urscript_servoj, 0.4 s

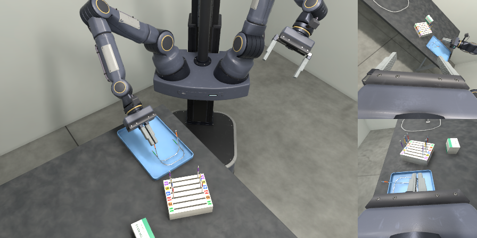R joints 38 36 37 106 53 11 67, 586 -156 104, 64 57 -51, 67 -74 0, 4. L joints 22 -20 1 110 30 59 134, 388 273 316, 64 -45 -63, -29 -89 34, 110. Torso joints 427. Camera 1297 12 991, -68 -7 -73, -9 100 -1
servoj([0.6563, 0.6234, 0.6538, 1.8472, 0.9325, 0.2004, 1.1772]) # right
rq_move(245) # right
servoj([0.3779, -0.3514, 0.0226, 1.9146, 0.5190, 1.0221, 2.3449]) # left
rq_move(0) # left
set_torso([0.427])

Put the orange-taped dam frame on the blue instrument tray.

servoj([0.6411, 0.5756, 0.5232, 1.9115, 0.8772, 0.2348, 1.2085]) # right
rq_move(209) # right
